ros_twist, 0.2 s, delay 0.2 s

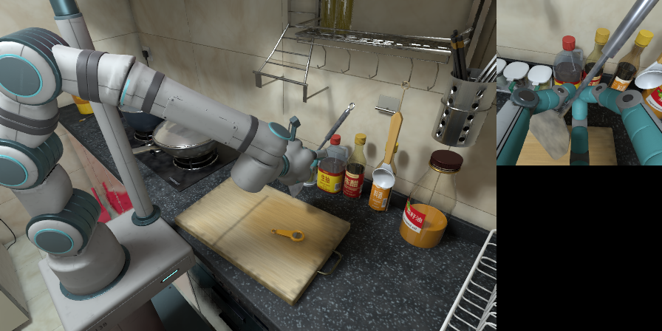R 266 595 1050, -8 91 -41, 92 -9 -38, 4, tips 0 -15 179, 8 6 176, -8 6 176. Camera 673 1 1538, -62 53 -58, 69 72 -8

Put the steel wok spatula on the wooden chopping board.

twist: {linear: {x: -0.099, y: -0.037, z: -0.073}, angular: {x: -0.47, y: 0.41, z: -0.38}}
gripper: {position: 0.000}
thumb: {thumb_x: 0.000, thumb_y: 0.007, thumb_z: -0.004}
index: {index_x: 0.000, index_y: 0.000, index_z: 0.000}
middle: {middle_x: -0.005, middle_y: -0.001, middle_z: 0.001}
